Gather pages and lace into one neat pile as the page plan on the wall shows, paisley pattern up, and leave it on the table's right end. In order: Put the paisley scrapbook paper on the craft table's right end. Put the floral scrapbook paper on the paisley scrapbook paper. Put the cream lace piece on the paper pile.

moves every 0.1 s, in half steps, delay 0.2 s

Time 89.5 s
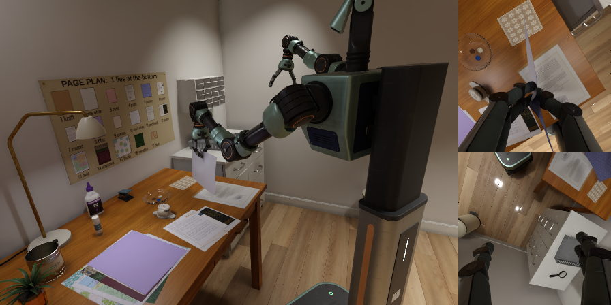C519 R578528628484599502401484494126t500425646i512574647m488574647e618501559 L463599549497599512589497545000t500507647i512495648m488496648e505571479

L597508552509452479500
L585510551507456481500
L577510550506460482500
L561506547505464485500
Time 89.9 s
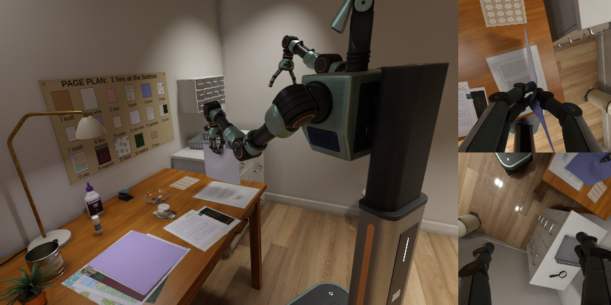C519 R578528628484599502401484494126t500425646i512574647m488574647e618501559 L483601561506598518568483572000t500507647i512495648m488496648e516573485

L546504542505470488500
L532502531505480490500
L521500519502488493500
L509500508502494496500
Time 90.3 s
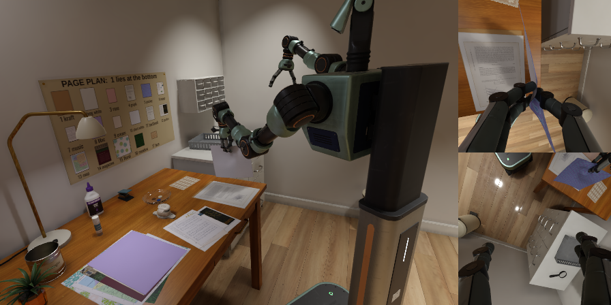C519 R578528628484599502401484494126t500425646i512574647m488574647e618501559 L495603571511597523547475585000t500507647i512495648m488496648e523573489

L503498500
hold
hold
L500498497
